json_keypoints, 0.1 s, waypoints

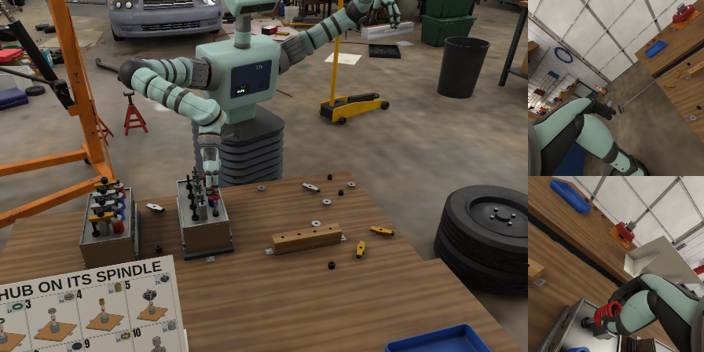R 568 -428 204, 0 0 -100, 81 -59 0, 20, tips 13 22 104, 18 53 105, 3 56 105. L 458 316 536, 0 0 -100, -100 0 0, 81, tips 13 10 103, 18 -89 104, 3 -90 105. Base. Camera 1416 -851 834, -69 48 -53, 57 82 -1
{"right": {"points": [567.7, -427.6, 324.5, 552.2, -415.9, 204.4, 584.4, -439.2, 204.5], "thumb": [13.0, 22.2, 104.4], "index": [18.2, 53.4, 105.3], "middle": [3.0, 55.8, 105.2]}, "left": {"points": [458.0, 316.2, 656.1, 407.9, 316.5, 536.0, 508.5, 316.4, 536.2], "thumb": [12.7, 10.3, 103.3], "index": [17.8, -89.0, 104.3], "middle": [3.5, -89.5, 105.2]}, "base": [0.0, 0.0, 0.000]}

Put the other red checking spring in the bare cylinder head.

{"right": {"points": [567.8, -427.1, 302.6, 558.2, -419.5, 182.5, 578.8, -434.6, 182.6], "thumb": [14.1, 34.0, 101.5], "index": [17.5, 45.0, 102.6], "middle": [3.4, 52.8, 104.1]}, "left": {"points": [458.2, 316.5, 656.0, 408.0, 316.6, 536.0, 508.6, 316.7, 536.1]}, "base": [-0.4, -0.1, -0.001]}
